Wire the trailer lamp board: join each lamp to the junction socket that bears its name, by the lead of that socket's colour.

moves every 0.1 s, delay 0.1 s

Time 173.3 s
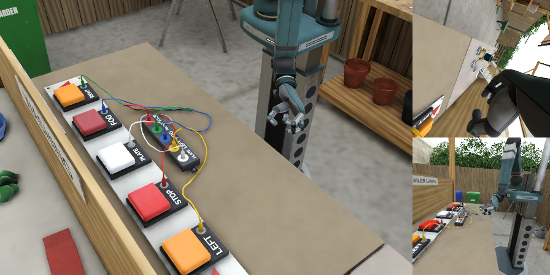C542 R555696477441537428578504438018t517524607i517570608m507543574e563585548

hold
hold
hold
hold
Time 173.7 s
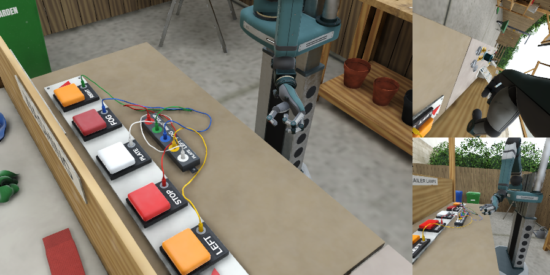C542 R555696477441537428578504438018t517524607i517570608m507543574e563585548

done
